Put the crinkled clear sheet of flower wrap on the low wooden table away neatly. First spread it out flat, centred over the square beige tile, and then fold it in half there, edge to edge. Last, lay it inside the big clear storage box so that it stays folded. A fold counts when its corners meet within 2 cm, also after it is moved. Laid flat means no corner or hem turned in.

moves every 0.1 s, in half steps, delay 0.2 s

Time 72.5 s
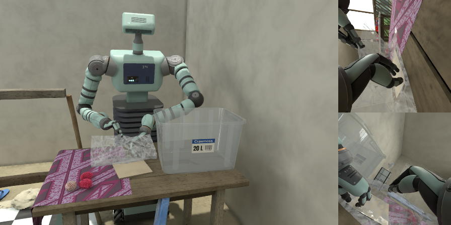C514 R444596512559563449526426438000t512536605i514545606m505538553e366585605 L465621510524577440582516554014t513474604i518447606m504447605e539559565

R505504496498500501500 L500506500t500496499i500503499
R509510487497502499500 Lt502493498i500505498m500502499
R512514479496502497500 L502504499500500500500i500505498m500503499
R515516475495502498500 L503502501t501496499i500504499
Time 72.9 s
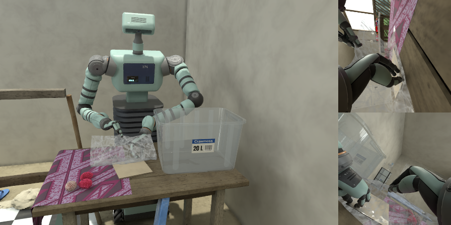C514 R444597511559562449526425439000t512536605i514545606m505538553e367586604 L465622509524576440583517554009t512471604i518450605m504448605e539559566

R516518477493502499500 Lt500506502i500498501m500498501
R515520480495502498500 Li500497501
R512520483 Li500496502
R508520489497502499500 Lt500506501
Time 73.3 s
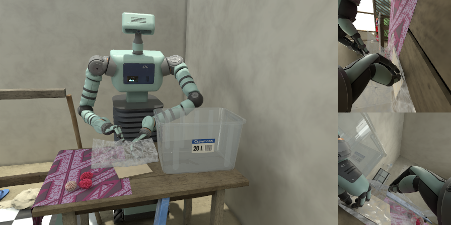C514 R447601505559559445524422442000t512536605i514545606m505538553e371587599 L465622509523576440583517553005t513468603i517451604m504450605e539559566

R507522492 Lt501506501i501497501
R508522494 Lt501506501i501497501
R506522495498500501500 Lt501505502i501496501
R505522496497502499500 Lt502504502
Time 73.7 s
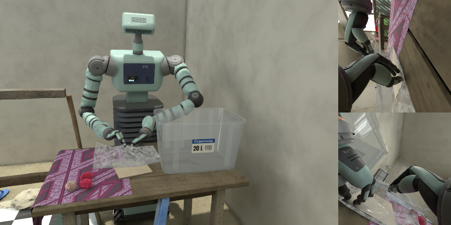C514 R450606503559557444522421443000t512536605i514545606m505538553e373588596 L466622509523576440583517553010t512472604i517449605m504448605e539559566

R505522496 Li501496501
R505518496 Lt503504501
hold
hold
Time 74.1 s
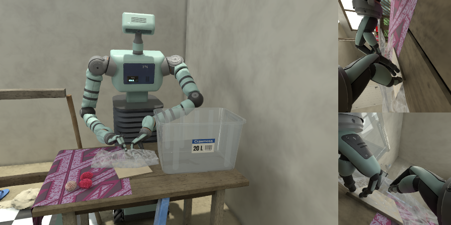C514 R451612502559556443521420444000t511536605i514545606m505538553e375589594 L466622509524576440583517554012t511472605i518448606m504448605e539559566

Lt504504501
hold
hold
hold
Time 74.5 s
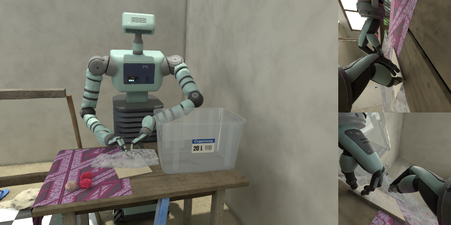C514 R451612501559556443521420444000t511536605i514545606m505538553e375589594 L466622509524576440583517553012t511473605i518448606m504448605e539559566

R500500500
R502500499 Lt505504501i501498500
hold
hold
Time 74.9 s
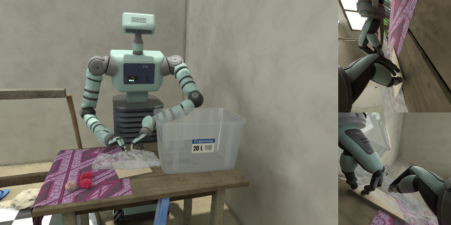C514 R451613501559557443521420444000t511536605i514545606m505538553e375589594 L466622509524576440583517553012t511473605i518448606m504448605e539559566

Li500499501
Lt506505501
hold
Li500499500
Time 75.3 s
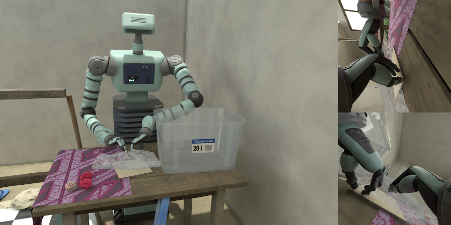C514 R451613501559557443521420444000t511536605i514545606m505538553e375589594 L466622509524576440583517553012t512473605i518448606m504448605e539559566

hold
L500500504
L501492511e503496496
L500480518t506504501i500501500e508494498
L497468528t504502500e513494500
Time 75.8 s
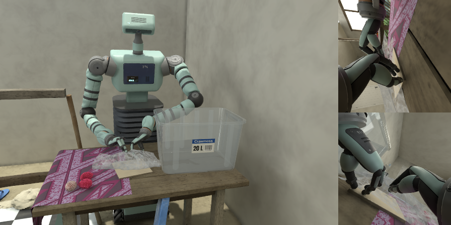C514 R451613501559557443521420443000t511536605i514545606m505538553e375589594 L466622509524576440583516553013t512473605i518447606m504448605e539559566

R498490505 L498462534t498498499e515494504
R494482507501500502500 L501464539t496497499e518498509
R493470510504500503500 L506466546t496497500e520500515
R493462512 L508470554e522504518
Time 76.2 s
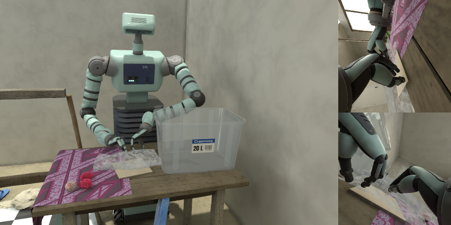C514 R451612501559557443522420443000t511536605i514545606m505538553e375589595 L465615515523576440583517553015t516476605i518448606m504448605e543558566

R491458513505500502500 L511472557e523506520
R490456511508500503500 L511474557e522508523
R492454511510500502500 L509478549e518508520
R493450510510502502500 L505484533e510506513
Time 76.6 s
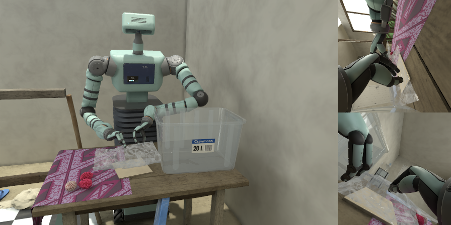C514 R449604504558560445523423440000t511536605i514545606m505538553e373588599 L467609527523576440583517554013t513474605i518448606m504448605e548559571

R493448510514502502500 L504490518e505502506
R491442509517500503500
R493440508517500503500
R493440508517502503500
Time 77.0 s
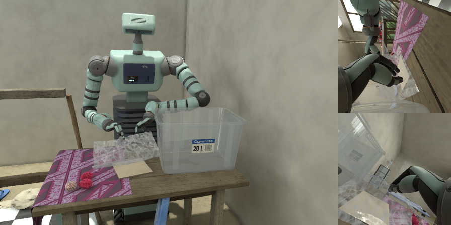C514 R447593506556567451524430433000t511536605i514545606m505538553e375588602 L469606533524576440583517554013t513473605i518448606m504448605e550560573

R493440508518502505500e508506474
R493440508518500505500e502504462
R494448505515500504500e507504464
R496462506511502504500e511504471
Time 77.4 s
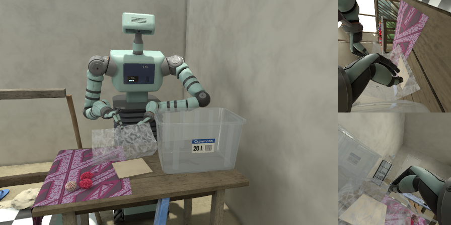C514 R445581508554574460526441424000t511536605i514545606m505538553e377590598 L468606533524576440583517554013t513473605i518448606m504448605e550560573

R498476505507502501500e509502481
R499488503503500501500e504502489
hold
L499498503
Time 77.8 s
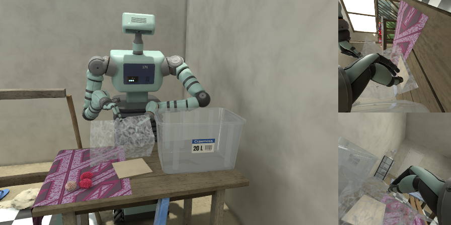C514 R444574509552578465526447419000t511536605i514545606m505538553e378590594 L468606533524576440583517554013t513473605i518448606m504448605e550560573

hold
hold
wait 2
R501490502e496492495 L499490503e503520534
R499474503e485474492 L498474501498500501500e498550596
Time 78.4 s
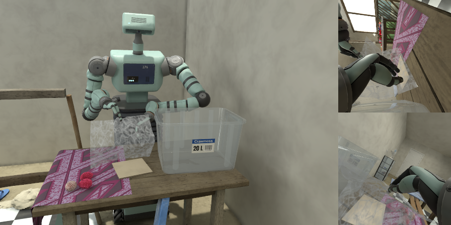C514 R444574509552578466526447419000t511536605i514545606m505538553e378590594 L468606533524576440583517554013t513473605i518448606m504448605e550560573

R500458504e480456490 L501460502e482552632
R500456504e481448493 L502456504497500499500e465536633
R499468503e482452495 L502468504e453526617
R500488500e487470495 L501486502500500500500e448530597
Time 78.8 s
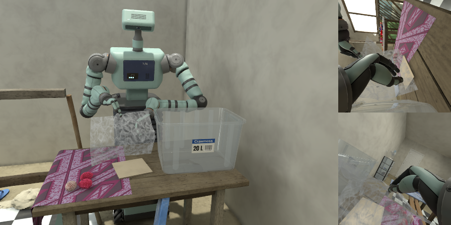C514 R444567509552578465526447420000t511536605i514545606m505538553e376585592 L468600533523576440583517554013t513473605i518448606m504448605e549568590

L502500499e461528563
hold
hold
hold
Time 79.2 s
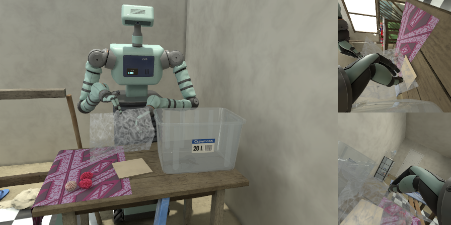C514 R444565509552578466526447419000t511536605i514545606m505538553e373578592 L468598533523577440583517553013t513473605i518448606m504448605e539574611

hold
R499496503
hold
hold
